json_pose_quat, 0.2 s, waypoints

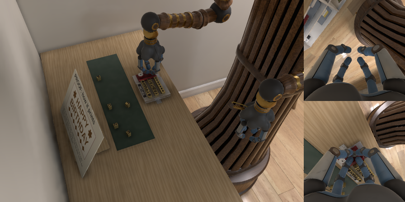R 409 -261 864, -1 0 -100, -13 99 0, 18, tips 0 -19 179, 19 0 179, 0 19 178, -19 0 179. L 176 240 835, 0 0 -100, -1 -100 0, 34, tips 0 27 179, 27 0 179, 0 -27 178, -27 0 179. Base. Camera 826 638 1844, -27 -57 -78, -91 42 0
{"right": {"position": [0.409, -0.261, 0.864], "rotation": [0.003, 0.067, -0.998, 0.001], "gripper": 0.018, "thumb": [0.000, -0.019, 0.179], "index": [0.019, 0.000, 0.179], "middle": [0.000, 0.019, 0.178], "ring": [-0.019, 0.000, 0.179]}, "left": {"position": [0.176, 0.240, 0.835], "rotation": [0.001, 1.000, -0.004, 0.001], "gripper": 0.034, "thumb": [0.000, 0.027, 0.179], "index": [0.027, 0.000, 0.179], "middle": [0.000, -0.027, 0.178], "ring": [-0.027, 0.000, 0.179]}, "base": [0.000, 0.000, 0.000]}

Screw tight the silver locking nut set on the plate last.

{"right": {"rotation": [0.003, 0.286, -0.958, 0.001], "index": [0.020, 0.000, 0.179], "ring": [-0.018, 0.000, 0.179]}, "left": {"middle": [0.000, -0.027, 0.179]}}
